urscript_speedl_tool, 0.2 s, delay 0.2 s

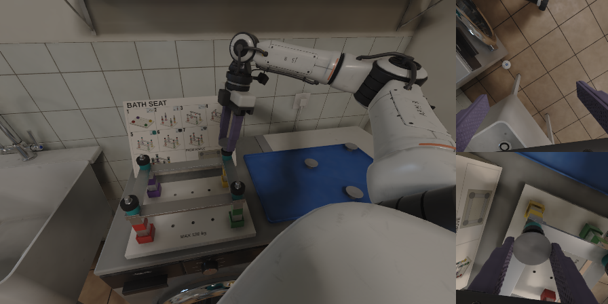R -4 311 464, -17 98 -7, 41 1 -91, 52. L -404 234 -28, 0 100 0, -27 0 -96, 128. Base. Head -46 37. Camera 520, 0 60 80, 100 0 0

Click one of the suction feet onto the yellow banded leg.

speedl(in_tool([0.005, 0.002, 0.029, 0.00, 0.00, 0.00]), a=5) # right
rq_move(170) # right
speedl(in_tool([0.000, 0.000, 0.000, 0.00, 0.00, 0.00]), a=5) # left
rq_move(0) # left
set_base([0.000, 0.000, 0.00])
set_head([0.00, 0.00])
